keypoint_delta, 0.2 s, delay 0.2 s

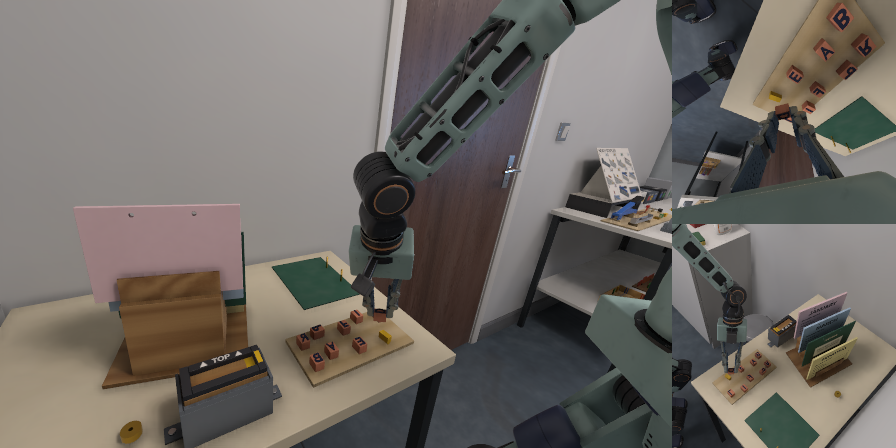R 109 342 495, 15 92 37, -98 9 18, 22. Base. Camera 433, 2 35 94, 100 -7 0

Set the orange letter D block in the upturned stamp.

R454476470436515486483511454 B500500500
